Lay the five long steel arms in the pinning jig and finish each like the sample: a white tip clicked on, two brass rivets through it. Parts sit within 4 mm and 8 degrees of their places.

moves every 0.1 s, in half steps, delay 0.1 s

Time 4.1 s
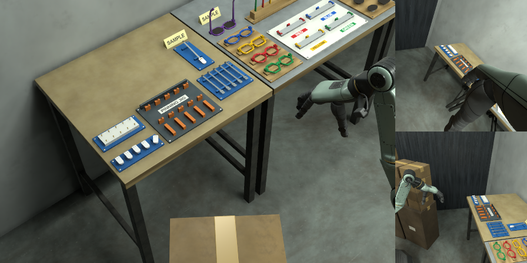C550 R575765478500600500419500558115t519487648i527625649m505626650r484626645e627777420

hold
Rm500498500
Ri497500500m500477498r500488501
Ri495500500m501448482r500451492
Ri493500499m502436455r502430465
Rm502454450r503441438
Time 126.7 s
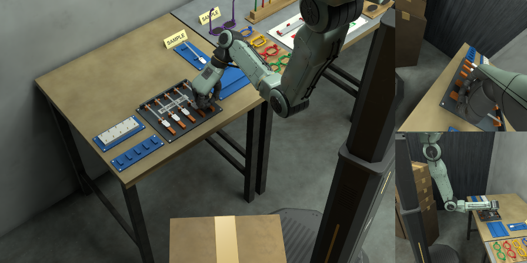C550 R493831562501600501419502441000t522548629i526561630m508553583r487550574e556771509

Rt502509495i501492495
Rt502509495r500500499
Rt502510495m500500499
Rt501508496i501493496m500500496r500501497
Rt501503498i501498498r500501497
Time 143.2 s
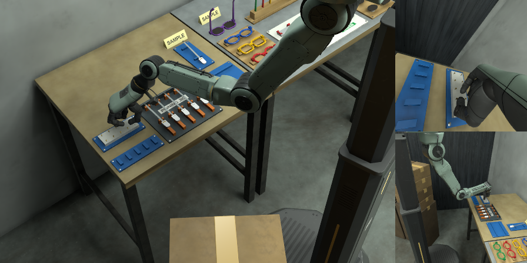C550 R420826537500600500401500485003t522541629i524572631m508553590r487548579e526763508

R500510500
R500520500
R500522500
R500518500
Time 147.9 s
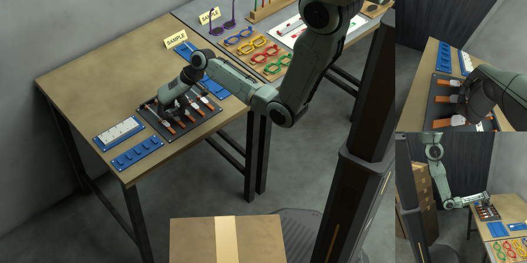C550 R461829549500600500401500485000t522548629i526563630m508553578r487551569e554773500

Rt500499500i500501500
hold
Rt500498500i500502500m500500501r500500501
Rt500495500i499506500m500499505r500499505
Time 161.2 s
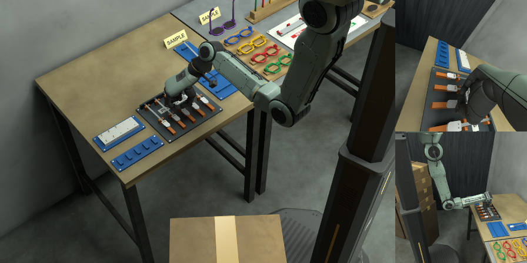C550 R468826555499600500401499485000t522547628i525563630m509554578r486551569e556773501

hold
hold
hold
R500506500
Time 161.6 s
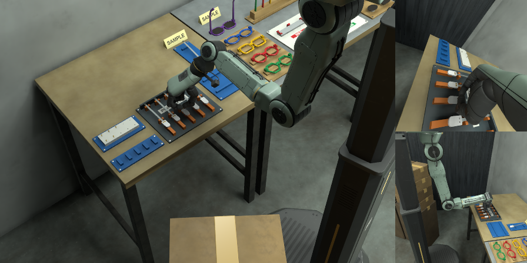C550 R470826556500600500401500485000t522547628i525563630m509554578r486551569e556773501

R500512500
R500514500
R500512500
hold
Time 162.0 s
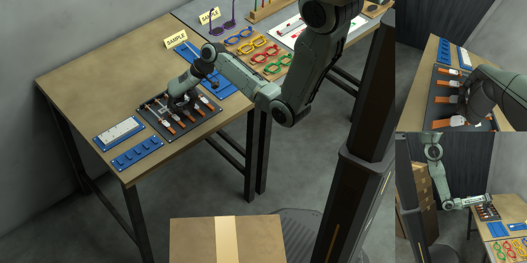C550 R470829555500600500401500485000t522547628i525563630m509554578r486551569e556773501

hold
R500500500
hold
Rt500502499i500498499
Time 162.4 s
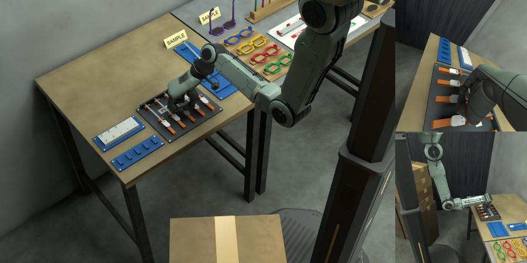C550 R470829555500600500401500485000t522547628i525563630m509554578r486551569e556773501

Rt500501500i500499500
Rt500499500i500501500
hold
Rt500499500i500501500
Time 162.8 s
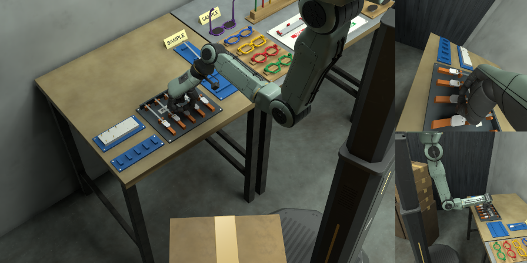C550 R470829555500600500401500485000t522547628i525563630m509554578r486551569e556773501

Rt500496500i499506500m500499505r500499505
Rt500494500i499508500m500499508r501498507
Rm499499509r501498508
Rt500498500m500498505r500499506
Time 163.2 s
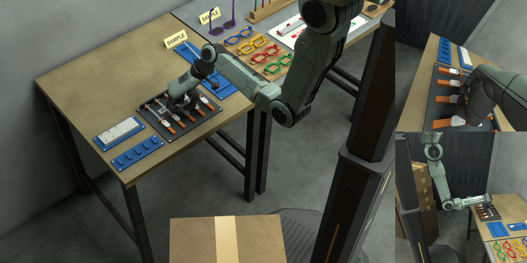C550 R470829556500600500401500485000t522543628i524569630m509553582r486549573e556773501

Rm500500503r500500504
R500498500m500501502
R498490500
R494482498
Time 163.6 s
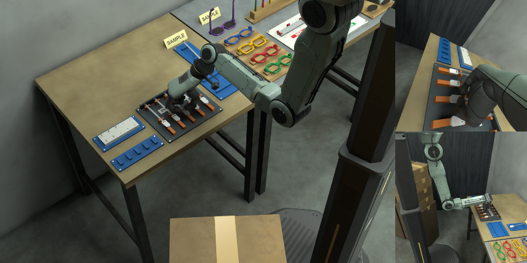C550 R470829555500600500401500485002t522541628i524572630m508552589r487548579e556773501

R476484493
R456492487
R433498482
R413500477
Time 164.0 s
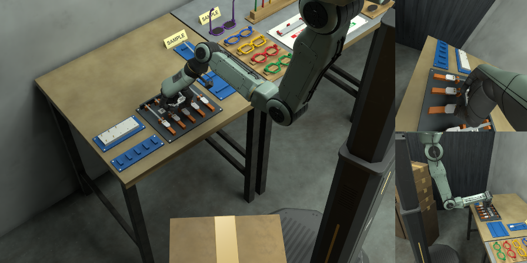C550 R463826553500600500401500485002t522541628i524572630m508553589r487549579e553772502

R405500475
R405498473
R405498473
R405498473
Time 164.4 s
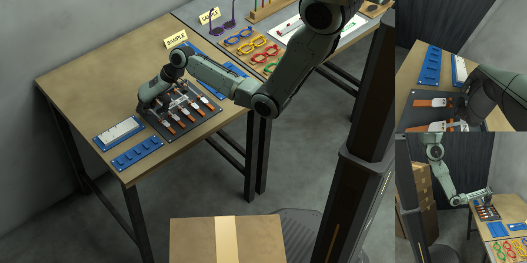C550 R442826548501600500401501484002t522541628i524572630m508553589r487549579e542769507

R405500473
R405500473
R409498475
R417498477
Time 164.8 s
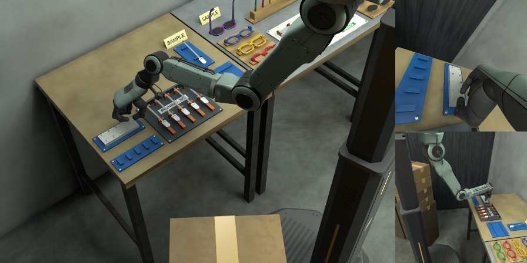C550 R424826543501600500401501484002t522541628i524572630m508553589r487549579e527763510

R439500484
R462500491
R484498497
hold
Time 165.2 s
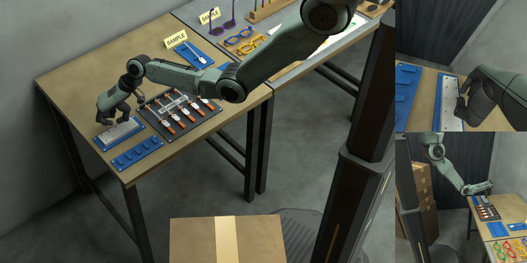C550 R409826539501600500401501484002t522541628i524572630m508553589r487549579e515756512

R502500500
hold
R500502500
R500512500
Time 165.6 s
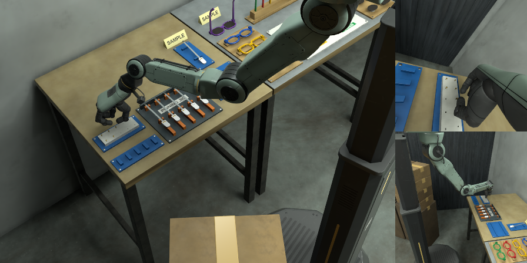C550 R409826539500600500401500485002t522541628i524572630m508553589r487549579e515756512

R500520500
R500520500
R500516500
R500510500
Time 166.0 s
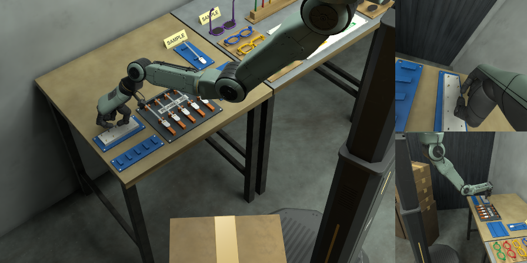C550 R409830539500600500401500485002t522541628i524572630m508553589r487549579e515756512

hold
hold
Rt500501500i500499500
Rt500505500i500495500
hold
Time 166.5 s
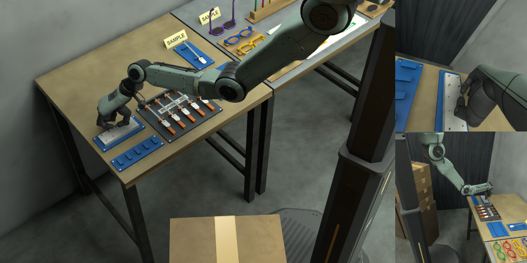C550 R409831539500600500401500485002t522542628i524571630m508553589r487549579e515756512

Ri500495500
Rt500503500i500495500
Rt500503500i500495500
Rt500503500
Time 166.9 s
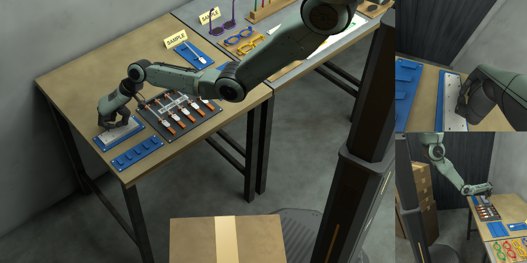C550 R409831539500600500401500485000t522547629i525565631m508553589r487549579e515756512

Rt500499500i500499500
Rt501502498i501497498m500500499r500500499
Rt501503498m500500496r500500496
Rt501504498i501496498
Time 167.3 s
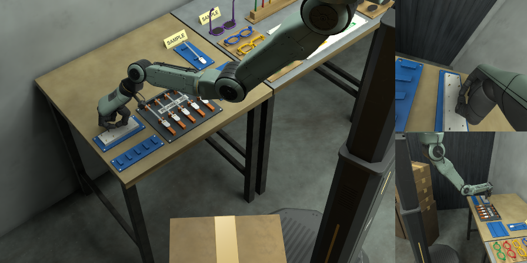C550 R409831538500600500401500485000t522547629i525564631m508553589r487549579e515756512

R500498500m500500496r500500496
R500492500m500500496r500500497
R502484500m500500496r500500497
R510476502m500500496r500501497
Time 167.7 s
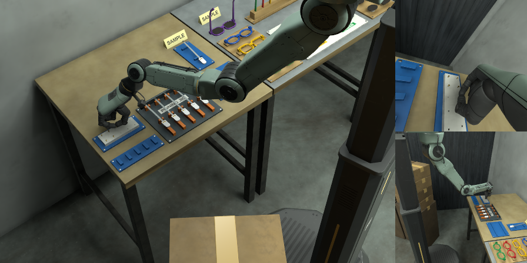C550 R409830539500600500401500485000t522547628i526563630m508553584r487549574e515756512

R524474509
R556484516m500500497r500501498
R583494525
R599500527m500501498r500501498
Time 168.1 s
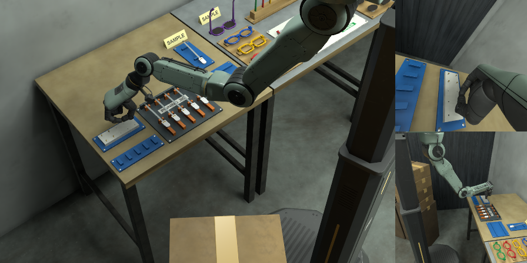C550 R418826541500600501401500485000t522547628i526563630m508553579r487550571e521760511

R603502529
R605502530
R605502530
R605502532
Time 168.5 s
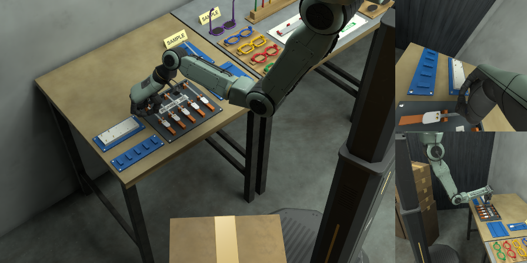C550 R440825548499600501401499485000t522547628i526563630m508554578r487551569e538768508

R603502531
R601502529
R593502527
R569504520
